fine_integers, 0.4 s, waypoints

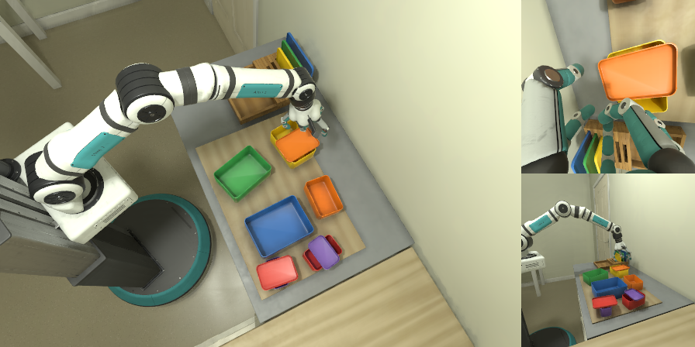R 736 -294 151, 21 -13 -97, -13 98 -16, 95, tips 0 -68 147, -10 4 128, 39 55 146, -18 25 146, -29 -10 147. Base. Camera 227 -546 1104, 26 23 -94, 71 -71 2
73573,-29388,15101,-2188,29235,-2232,9462,0,-6780,14676,-1019,372,12789,3939,5474,14638,-1821,2470,14628,-2914,-968,14655,0,0,0

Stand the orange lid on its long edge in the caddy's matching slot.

71097,-26610,15759,-12242,29865,-5275,9427,0,-6819,14657,-981,339,12830,3913,5435,14635,-1820,2458,14632,-2901,-977,14669,7,-8,-1
